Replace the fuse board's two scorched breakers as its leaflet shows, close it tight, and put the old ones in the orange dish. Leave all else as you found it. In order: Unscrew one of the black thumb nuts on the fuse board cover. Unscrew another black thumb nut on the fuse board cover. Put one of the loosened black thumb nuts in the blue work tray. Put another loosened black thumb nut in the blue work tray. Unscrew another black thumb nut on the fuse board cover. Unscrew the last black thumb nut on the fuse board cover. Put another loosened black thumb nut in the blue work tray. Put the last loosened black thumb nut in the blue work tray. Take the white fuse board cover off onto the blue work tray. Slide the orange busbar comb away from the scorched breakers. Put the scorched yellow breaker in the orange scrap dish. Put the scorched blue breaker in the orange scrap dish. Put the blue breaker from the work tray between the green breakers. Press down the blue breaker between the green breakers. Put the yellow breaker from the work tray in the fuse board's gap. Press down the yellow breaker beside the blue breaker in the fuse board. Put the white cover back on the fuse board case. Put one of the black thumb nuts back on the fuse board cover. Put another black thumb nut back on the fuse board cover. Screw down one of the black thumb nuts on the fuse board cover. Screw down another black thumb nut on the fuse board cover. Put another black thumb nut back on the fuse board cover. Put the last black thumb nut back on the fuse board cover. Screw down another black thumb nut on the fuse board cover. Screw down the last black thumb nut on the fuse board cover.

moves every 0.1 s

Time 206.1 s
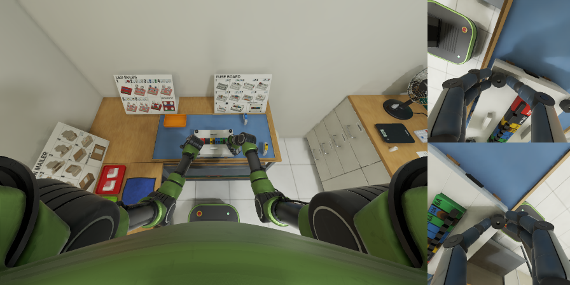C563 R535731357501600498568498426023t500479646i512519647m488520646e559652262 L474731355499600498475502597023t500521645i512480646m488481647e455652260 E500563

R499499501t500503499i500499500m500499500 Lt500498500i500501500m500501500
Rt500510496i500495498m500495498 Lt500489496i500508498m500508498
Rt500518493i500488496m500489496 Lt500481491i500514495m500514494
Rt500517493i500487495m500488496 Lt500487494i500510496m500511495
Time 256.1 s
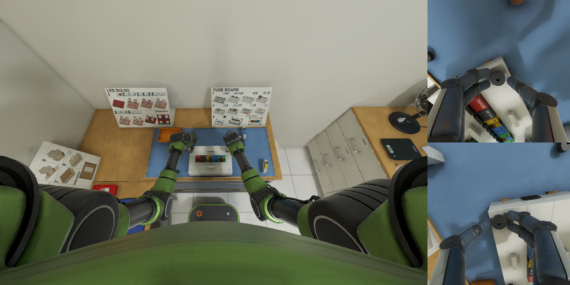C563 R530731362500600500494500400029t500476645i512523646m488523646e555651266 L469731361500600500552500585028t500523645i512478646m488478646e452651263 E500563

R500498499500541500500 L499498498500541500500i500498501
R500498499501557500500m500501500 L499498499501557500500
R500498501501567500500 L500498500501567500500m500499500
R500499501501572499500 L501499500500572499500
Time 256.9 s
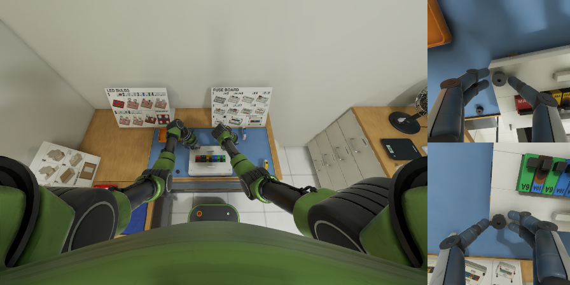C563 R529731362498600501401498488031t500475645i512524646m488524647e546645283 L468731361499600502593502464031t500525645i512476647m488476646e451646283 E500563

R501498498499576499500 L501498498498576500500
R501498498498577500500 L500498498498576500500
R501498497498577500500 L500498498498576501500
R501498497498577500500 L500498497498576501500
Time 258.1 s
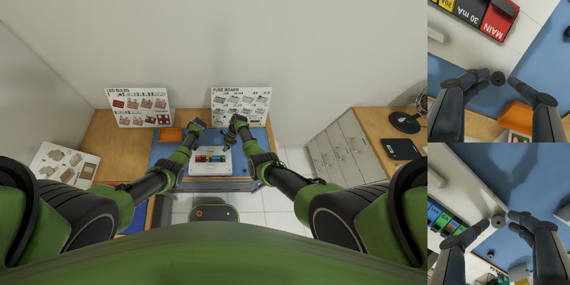C563 R529731362501600501568499573031t500475645i512524646m488524647e552638297 L468731360501600500405501468031t500525645i512476647m488476646e462641290 E500563

R498498499500576502500 L499499499501576502500
R499499499500577502500 L499499499501576501500
R499499499501577502500 L499498499501577501500
R499499499501577502500 L500498499501577501500
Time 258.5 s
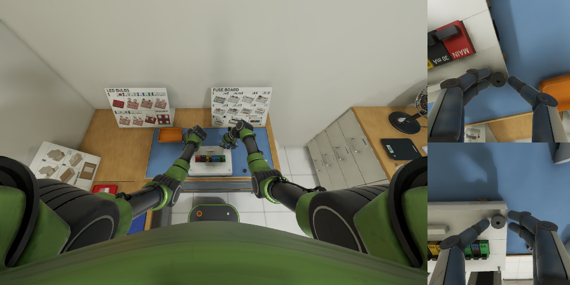C563 R529731362501600499600499500031t500475645i512524646m488524647e556646283 L468731361501600499412501547031t500525645i512476647m488476646e460648276 E500563

R499498499502576502500t500502500i500498500m500498500 L500499500502576501500t500498500i500503500m500502500
R499499500502573501500t500504500i500496500m500495500 L500499501502573500500t500496500i500505500m500504500
R499499501502568501500 L500500501502568500500t500496500i500505500
R499499502502557501500t500501500i500496500m500495500 L500499502502557499500t500496500i500505500m500504500
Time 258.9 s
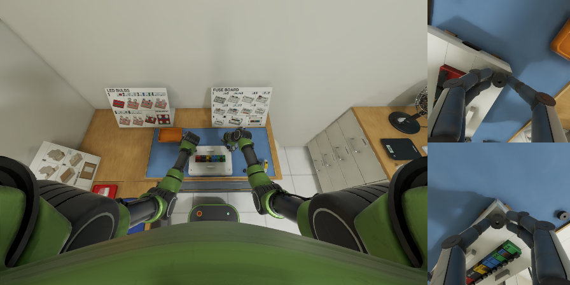C563 R529731362501600498572498430025t500478645i512520646m488520647e557650270 L468731361500600498470502595024t500522645i512481647m488480646e455651265 E500563

R498499502503538501500t500499500i500496500m500496500 L500499502503538499500t500501500m500504500
Rt500503499i500499500m500498499 Lt500498499m500501500
Rt500516495i500490497m500489496 Lt500487496i500509497m500508498
R500499499501503500500t500529487i500480492m500479491 L500499499501503500500t500476490i500518493m500516494
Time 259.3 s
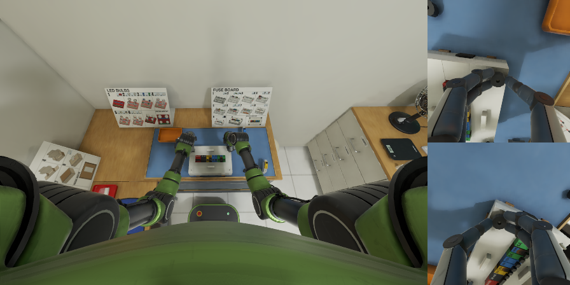C563 R529731363500600500553500415016t500483644i512516646m488516646e557651266 L468731361500600500494500600016t500517644i512484646m488484646e454651262 E500563

Rt500533481i500474488m500473487 Lt500472485i500523489m500521490
Rt500526486i500480491m500479490 L500499499t500479490i500518492m500516493
Rt500522489i500482492m500482492 Lt500486494i500512495m500511496
R501498498500494500500t500520491i500484493m500483493 L500498498500494500500t500489496i500509497m500509497
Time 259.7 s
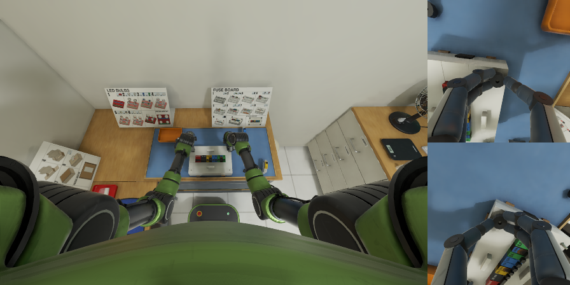C563 R529731362500600500552500415014t500484643i512515645m488514645e557651266 L468731361500600500494500600014t500516644i512486646m488484645e454652261 E500563

R501498498500478500500t500519491m500484493 L500498498500478500500t500489496
R501498498500461500500i500485493 L500498498500461500500
R501498498500445500500t500519491i500486494m500485494 L500498498501445500500
R501498498501435500500 L500498498501435500500t500486494i500510496m500510496
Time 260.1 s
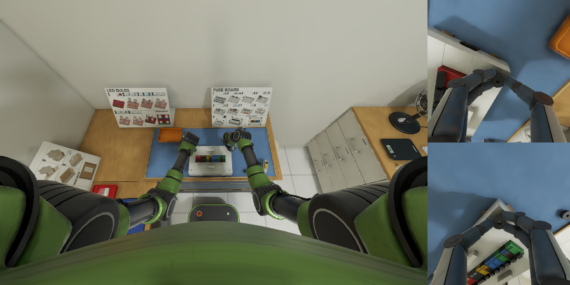C563 R529731362501600499581499442014t500483644i512515645m488514645e558650269 L468731361501600499456501590015t500517644i512486646m488484645e455651263 E500563

R501498498501428501500t500521490i500486494 L500498499501428501500t500484493i500511495m500511495
R501498498500425502500 L500498499501425501500t500483493i500512495m500512495
R501497498500423502500 L500497499501423502500
R501497498499423501500 L500497499500423502500t500483492m500513495
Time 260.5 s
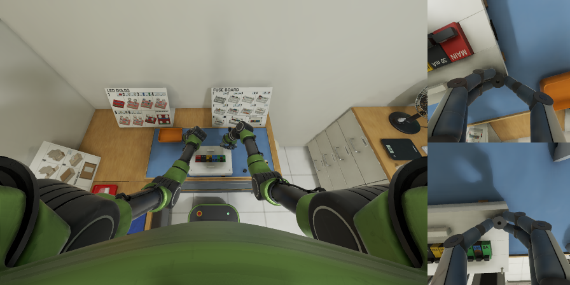C563 R529731362501600501599499516014t500483644i512515645m488513645e557647281 L468731361501600501405501531014t500517644i512486646m488484645e459648274 E500563

R501497498499423501500 L500497499500423501500
R501497498499423501500 L500497499500424501500t500482492i500513495
R501497498499423501500 L500497499499424501500t500482492i500514494m500514495
R501497498499423500500 L500497499499424501500t500481492
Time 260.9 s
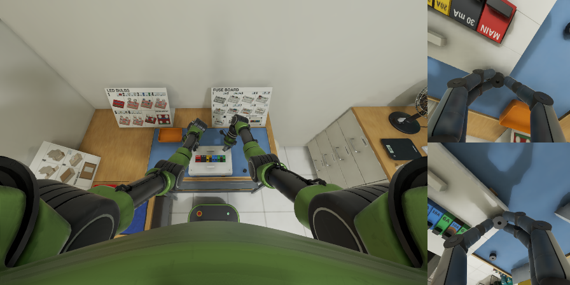C563 R529731362500600502555498583014t500483643i512515645m488514645e553639296 L468731360501600502412501453014t500516644i512486646m488484645e463642289 E500563

R501497498499423500500 L500497499499423500500
R501497499498423499500 L500497499499423500500
R501497499498423499500 L499497499499423499500
R501497499499423499500 L499497499499423499500
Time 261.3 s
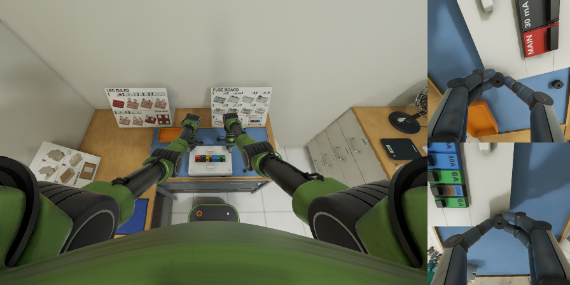C563 R529731362499600501477498597014t500484643i512515645m488514645e546632305 L468731360500600502474502403014t500516644i512486646m488484645e460636299 E500563

R501497498499423499500 L499497499499423499500t500482492
R501497498500423498500 L499497499499423499500
R500497498500424498500 L499497499499423499500
R500497499500424498500t500519492m500485493 L499497499500423498500
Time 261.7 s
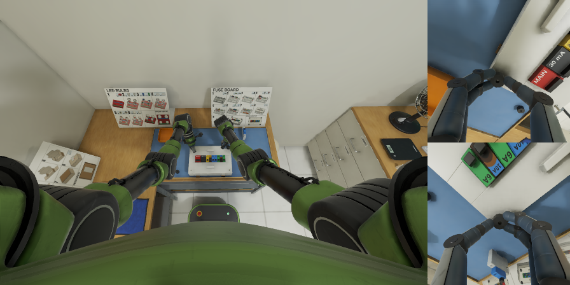C563 R529731362498600501413498550014t500484643i512515645m488514646e542636298 L468731360499600501552502415014t500516644i512486646m488485645e455638296 E500563

R500497499500424498500t500518492 L499497499500423498500
R500497498501424498500t500519491i500485494m500484493 L499497499500423498500
R500497498501424499500t500520491 L499497499500423498500t500483493i500513495m500513495
R500497498501424499500i500484494 L499497499501423498500
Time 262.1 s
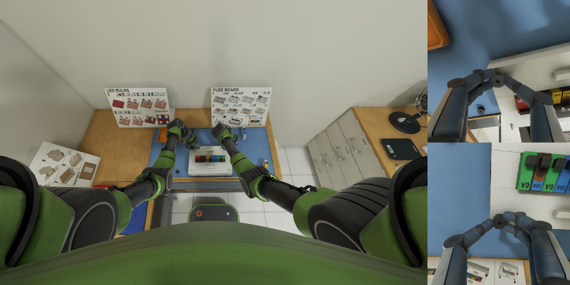C563 R529731362498600500404498471014t500484643i512515645m488514645e545644284 L468731360499600500598501480014t500517644i512486646m488485645e451645284 E500563

R500497498501423499500 L499497498501423499500
R500498498502423499500t500518492i500486494m500485493 L500498498501423499500t500484493i500511495m500511495
R500498498502426499500t500508497i500494498m500493498 L500498498502425499500t500493497i500505498m500505498
R501498498502430500500t500499500i500501500m500501500 L500498498502429499500t500501500i500499500m500499500
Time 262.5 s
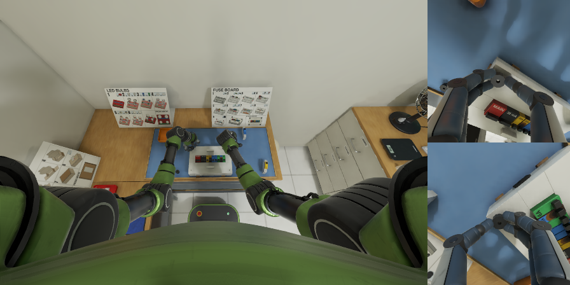C563 R529731362500600498455498411015t500482644i512515645m488514646e551649270 L468731360498600499582502557015t500518644i512486646m488485645e451650269 E500563

R501498499502441500500t500499500i500502500m500502500 L500498499502440499500t500501500i500498500m500498500
R501499499502461501500t500498500i500504500m500503500 L501498500503460499500t500501500i500497500m500496500
R500499500502479501500t500498500i500505500m500504500 L501499501503478499500t500502500i500496500m500495500
L501499501i500496500
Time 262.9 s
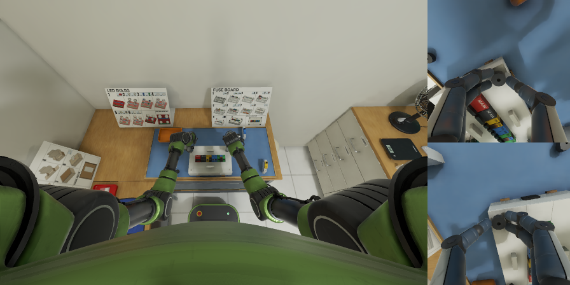C563 R529730363500600500496500400023t500479644i512519646m488518646e555651266 L468730361500600500551500586022t500521645i512482646m488481645e452651263 E500563

Rt500499499i500502500m500502500 Lt500502499
Rt500499500i500502500m500504500 Lt500501500i500496500m500498500
R500500499t500498501i500503501 L500500499500500500500t500501501i500496501m500498501
Rt500497502m500504501 Lt500502501m500498501
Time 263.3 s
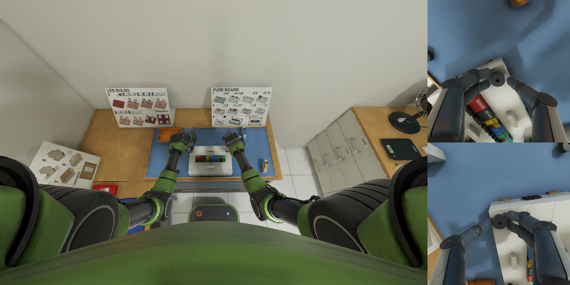C563 R529731363500600500497500400028t500477644i512522646m488522646e555651266 L468731361500600501550499587028t500523645i512478646m488478646e452651262 E500563

Li500498501m500498501
Li500498500
R500499499500501500500i500501500 L500499499500501500500t500501500
R500499498500515500500 L500499499500515500500m500499500
R501499498500534500500 L500498499499534500500
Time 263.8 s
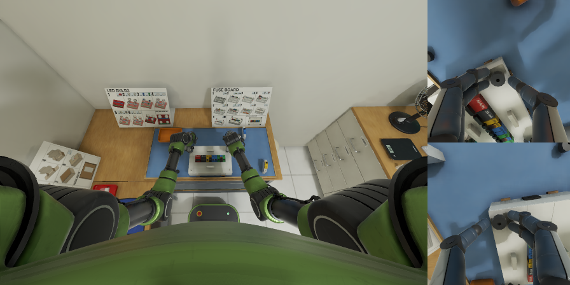C563 R529731362500600500494500400031t500475646i512524646m488524647e555651266 L468731361500600500552500585031t500525645i512476647m488477647e452651263 E500563

R501499498500552500500 L500498498499551500500
R501498499500564499500 L501498499500564499500
R501498501501571499500 L501498499500571499500
R501498501501574499500 L501498500500575498500
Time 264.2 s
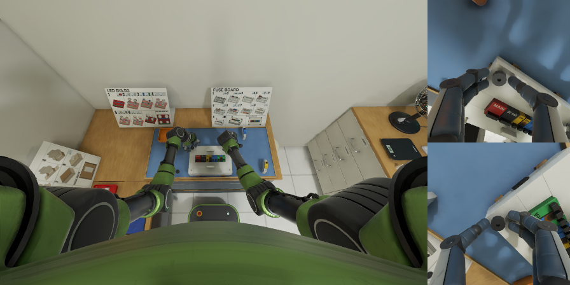C563 R530731362499600499439499421031t500475646i512524646m488524647e551649272 L468731361499600500591502541031t500525645i512476647m488476647e451650271 E500563

R501498500501576499500 L501498500500576498500
R501498499500576499500 L501498499499576498500
R501498499499577499500 L501497499499576499500
R501498498499576499500 L501497498499576499500
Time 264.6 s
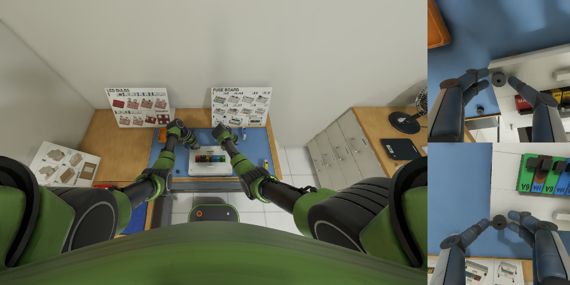C563 R530731362499600501401499490031t500475646i512524646m488524647e545644285 L468731361499600501592501462031t500525645i512476647m488476647e451644285 E500563

R501497498498576499500 L501497498499576500500
R501497497498576499500 L500498497498576500500
R501497497498577500500 L500498497498576501500
R501497497498577500500 L500498498499576501500
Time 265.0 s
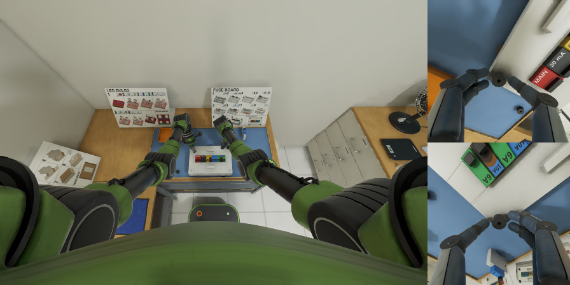C563 R530731362500600502424499565031t500475646i512524646m488524647e542635299 L468731360501600501536501407031t500525645i512476647m488476647e455637298 E500563

R501497497499577501500 L500497498499576501500
R500497497499577501500 L500497498499577501500
R500498497499577501500 L500498498499577502500
R500498497499576502500 L499498498500577502500
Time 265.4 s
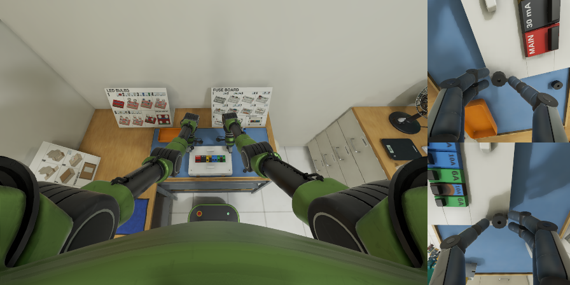C563 R529731361501600501496499600031t500475646i512524646m488524647e547632304 L468731360501600501457501410031t500525645i512476647m488476647e461636299 E500563

R499498498499576502500 L499498498500576502500
R499498498500576502500 L499498499500576501500
R499498498500577502500 L499498499500576501500
R499499498500577502500 L499499499501576501500
